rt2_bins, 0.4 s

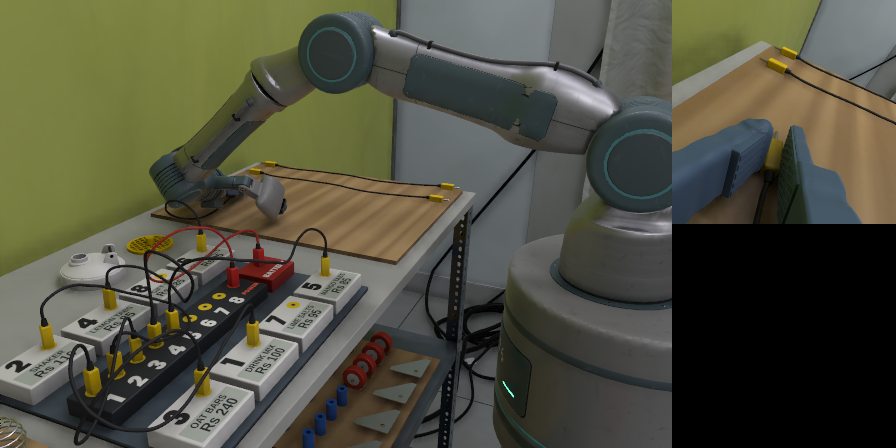R 626 -476 886, -23 -91 -35, -97 23 6, 11. Base. Camera 395 750 1283, 2 -93 -36, -100 -2 0

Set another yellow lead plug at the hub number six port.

0 129 134 149 129 124 126 255 128 128 128
